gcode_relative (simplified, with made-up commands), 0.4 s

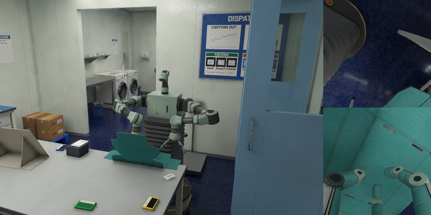R 573 -20 877, -1 -1 -100, -100 -5 1, 28, tips 0 -22 147, 19 11 146, -19 11 147. L 327 189 810, 1 0 -100, 49 87 1, 142, tips 0 109 127, 95 -55 129, -96 -55 128. Base. Camera 1994 648 1619, -91 -31 -26, -33 94 1

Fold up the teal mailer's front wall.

T1 G91 G1 X0.6 Y0.3 Z-41.8
T2 G91 G1 X13.2 Y-4.2 Z-41.5
